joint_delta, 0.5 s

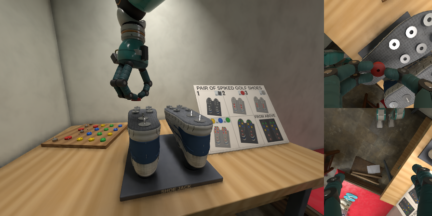R joints 106 60 -49 105 110 -114 -14, 412 -152 347, 0 0 -100, 1 100 0, 126, tips 0 -75 146, 12 74 147, -12 74 147. L joints 130 -15 107 131 75 90 -74, 332 337 222, 0 1 -100, 97 26 0, 18, tips 0 19 130, 12 -16 131, -12 -16 131. Torso joints 457. Base. Head 46 11. Camera 171 66 257, 68 70 -19, 72 -70 0

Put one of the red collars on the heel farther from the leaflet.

R498500499500499502499500 L503453526501521504545485t500496498i500503498m500503499 B500500500
